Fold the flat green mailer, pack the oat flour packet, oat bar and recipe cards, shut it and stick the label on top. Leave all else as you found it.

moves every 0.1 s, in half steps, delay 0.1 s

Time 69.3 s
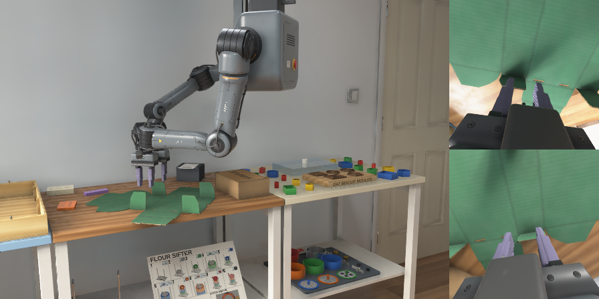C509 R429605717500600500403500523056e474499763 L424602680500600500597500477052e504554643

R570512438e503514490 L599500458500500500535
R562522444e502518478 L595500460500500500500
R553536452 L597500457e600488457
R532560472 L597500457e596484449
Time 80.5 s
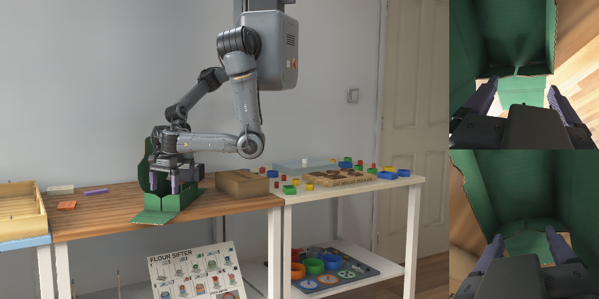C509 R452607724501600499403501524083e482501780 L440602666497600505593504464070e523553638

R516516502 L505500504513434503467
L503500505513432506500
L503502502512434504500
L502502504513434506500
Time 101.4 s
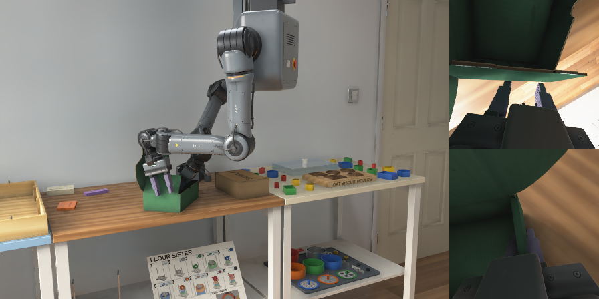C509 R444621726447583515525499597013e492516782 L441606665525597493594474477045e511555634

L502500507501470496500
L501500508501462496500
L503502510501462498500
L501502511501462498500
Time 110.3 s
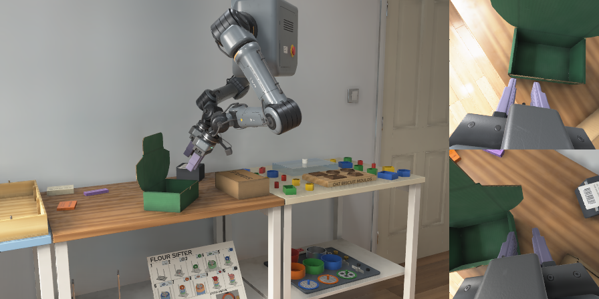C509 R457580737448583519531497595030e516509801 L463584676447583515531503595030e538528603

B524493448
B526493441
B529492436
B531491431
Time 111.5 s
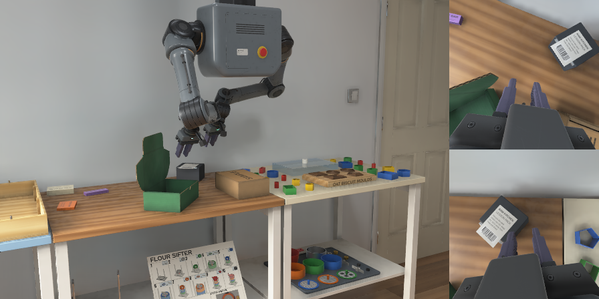C509 R480580809470583547582497557030e567509825 L449584757466583544582503557030e464528654

B532491431
B529492436
B526493441
B523493448
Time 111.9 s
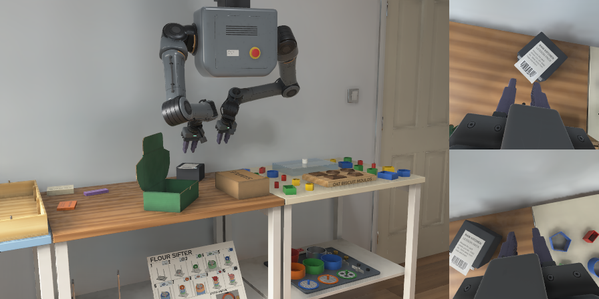C509 R497580828480583552592497539030e585509825 L456584783476583550592503539030e450528678

B520494456
B517496464
B513497472
B509498481
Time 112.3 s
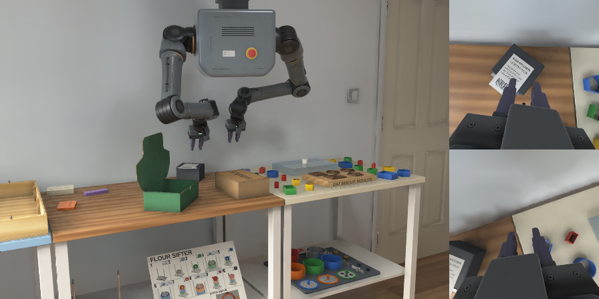C509 R510580837487583554596497527030e595509823 L463584798483583553596503527030e444528694

B504499490
hold
hold
hold
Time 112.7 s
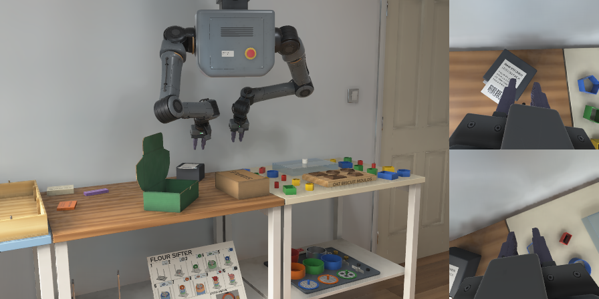C509 R512580839489583555597497524030e597509823 L464584801485583553597503524030e443528696

hold
hold
hold
E505500
E521501
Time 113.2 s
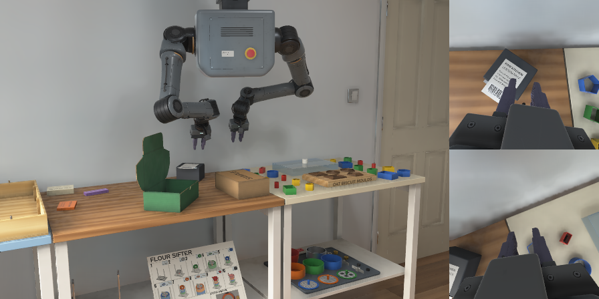C509 R512580839489583555597497524030e597509823 L464584801485583553597503524030e443528696

E545502
E572503
E599503
E624504
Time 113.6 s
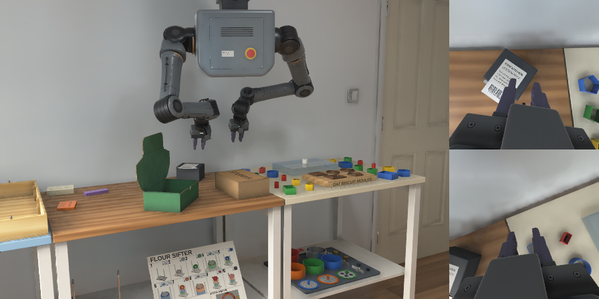C509 R512580839489583555597497524030e597509823 L464584801485583553597503524030e443528696

E644505
E658505
E667506
E670506
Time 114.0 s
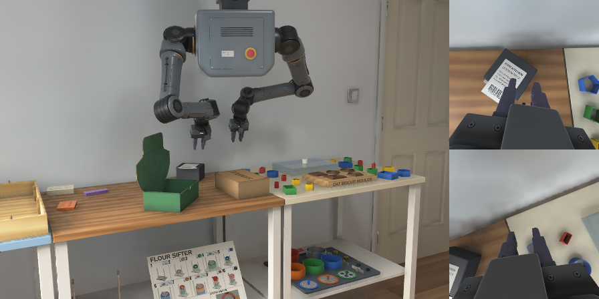C509 R512580839489583555597497524030e597509823 L464584801485583553597503524030e443528696

E667506
E658505
E644505
E624504
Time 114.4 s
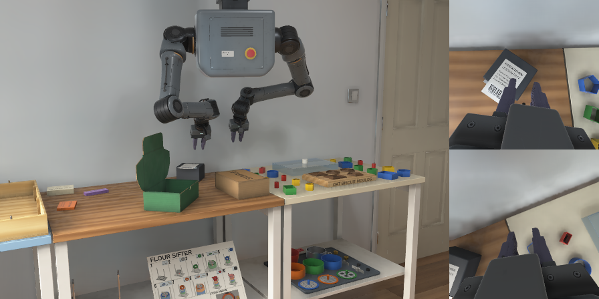C509 R512580839489583555597497524030e597509823 L464584801485583553597503524030e443528696

E600504
E573503
E543502
hold
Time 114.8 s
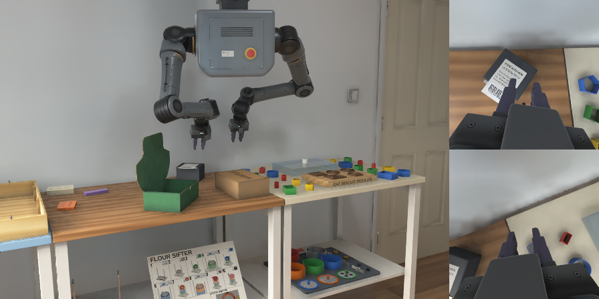C509 R512580839489583555597497524030e597509823 L464584801485583553597502524030e443528696

hold
hold
hold
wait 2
L451506483498472496540
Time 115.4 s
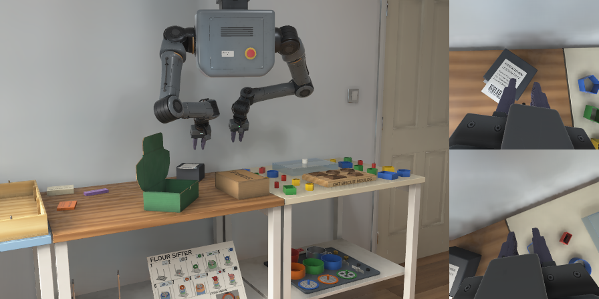C509 R512580839489583555597497524030e597509823 L464584801485583553597503524030e443528696

L402510467497446492540
L384512460497436490540
L382512460497436490540
L384512460495436492540
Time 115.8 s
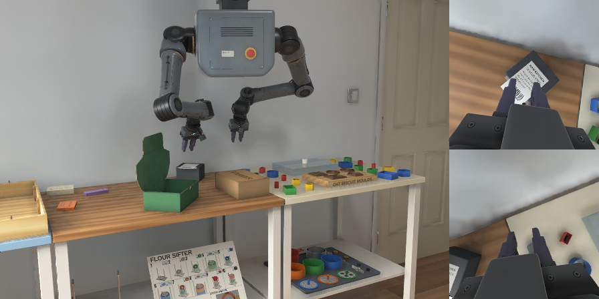C509 R512580839489583555597497524030e597509823 L441586793470586541577497564041e443525692

L384512462495436492540e503508508
L386514462497436492539e497510514
L384512460497434492500e499514520
L386512460495436490500
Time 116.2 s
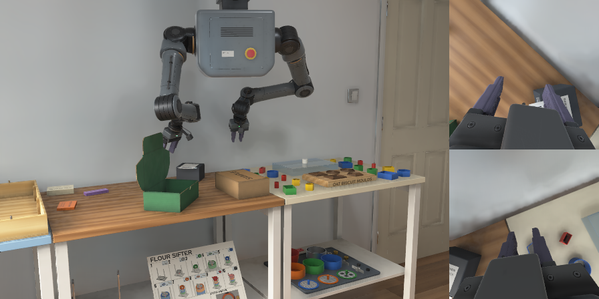C509 R512580839489583555597497524030e597509823 L418589785461589523542496590088e442527694

L386514460495436490500
L384514460495436492500
L386512462497440492500e465522544
L390510469498460496500e516520535
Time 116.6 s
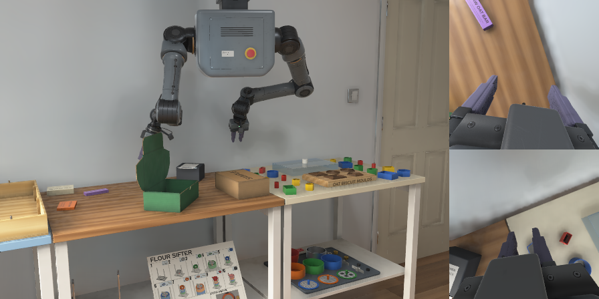C509 R513580839489583555597497524030e597509823 L390592776463593498489497599094e440532703

L392510465498480498500e573528551
L396512461498490498500e581534578
L388512460498494500500
L384512462500496502500
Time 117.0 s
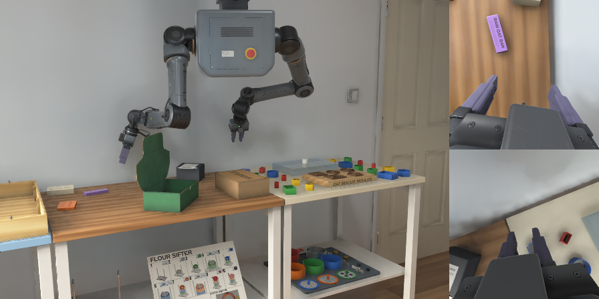C509 R513580839489583555597497524030e597509823 L366594768466594493476499597094e453539719

L384512462500496502500
L384512460498496500500
L378510462498496502500
L378510462500496502500
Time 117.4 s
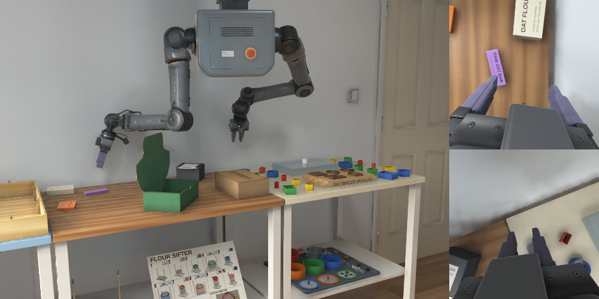C509 R512580839489583555597497524030e597509823 L341598758467594491472500596094e443542737

L380510464500496502500
L382512464498494502500
L388516466498494502500
L414538474
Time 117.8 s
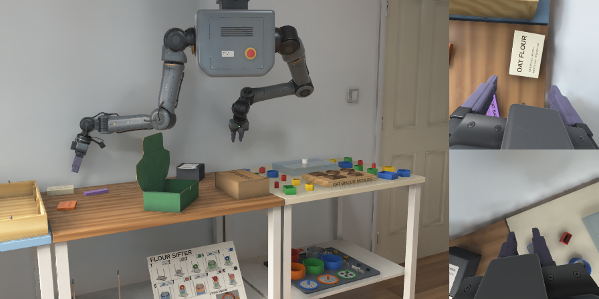C509 R512580839489583555597497524030e597509823 L319601751468594489467500594094e421539745

L449564485
L478556495
L490524501
L494502502
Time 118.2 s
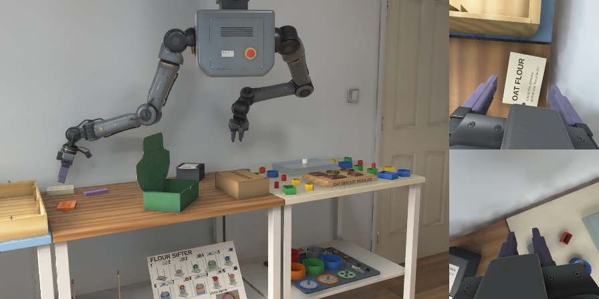C509 R513580839489583555597497524030e597509823 L310612748469594489467500594094e413536748

hold
L500498500500500500500
hold
L498508500
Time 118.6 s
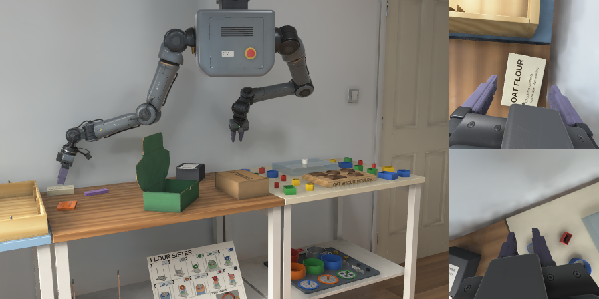C509 R512580839489583555597497524030e597509823 L309612748468594489467500594094e413536748

L498536500
L498556500
L500550500
L498532500
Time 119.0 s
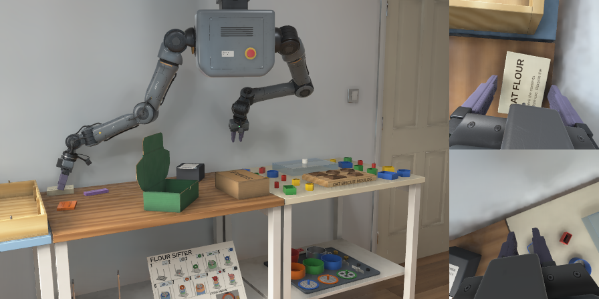C509 R512580839489583555597497524030e597509823 L309622748468594489467500594094e409534749

L500516500
hold
hold
L500500500500500500483
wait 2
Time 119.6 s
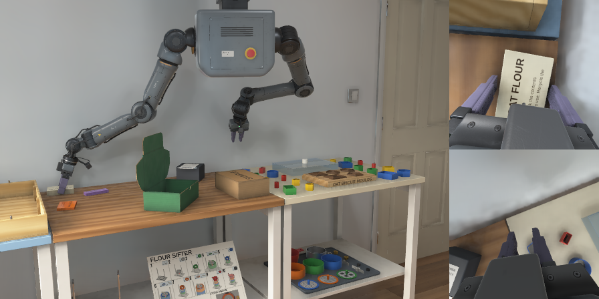C509 R512580839489583555597497524030e597509823 L309623748468594489467500594094e408533749

hold
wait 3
L500498500500500500497
hold
hold
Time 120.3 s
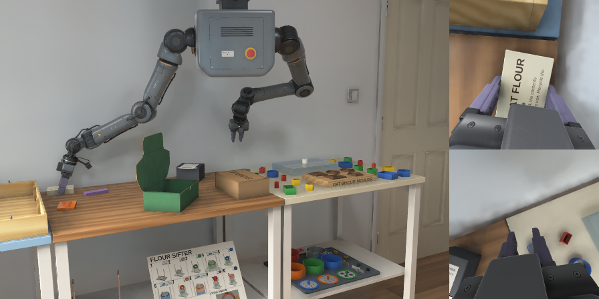C509 R512580839489583555597497524030e597509823 L309623748468594489467500594079e408533749

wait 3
L498498498
hold
L500498498
hold
hold
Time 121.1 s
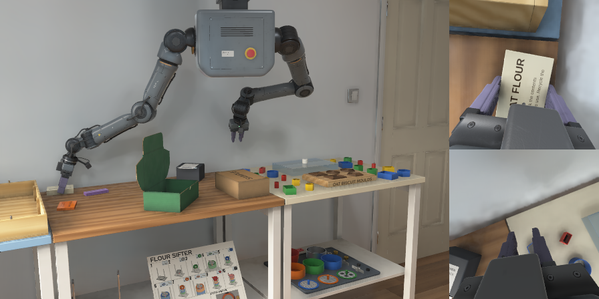C509 R512580839489583555597497524030e597509823 L309623748468594489467500594079e408534749

hold
Le501502482
Le502502470
Le500500470
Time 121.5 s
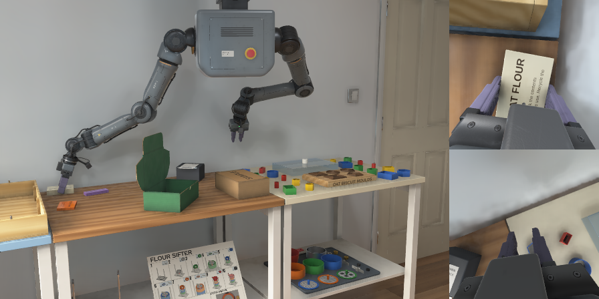C509 R512580839489583555597497524030e597509823 L309623748468594488467500594079e408534746

L498492500e502500468
L500454500e518508465
L504416500e534514470
L514406503
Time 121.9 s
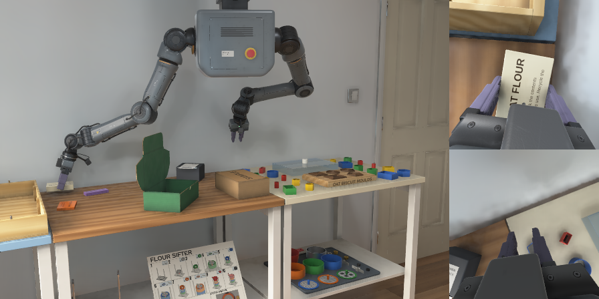C509 R512580839489583555597497524030e597509823 L309610748468594489467500594079e412535739

L530420506500502500500
L563450510500506500500
L597478517500508500500
L615494520500508500500
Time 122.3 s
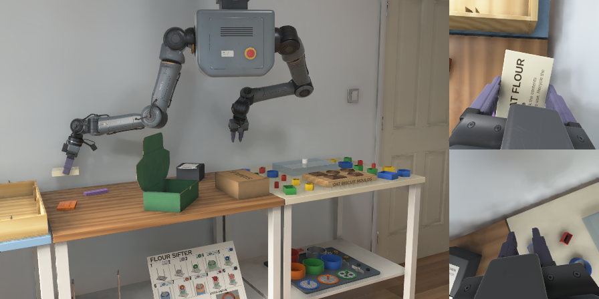C509 R512580839489583555597497524030e597509823 L326601751467594490471500596079e428540734

L619498520500510500500
L617498520500510500500
L619500520500510498500
L619500520500510498500
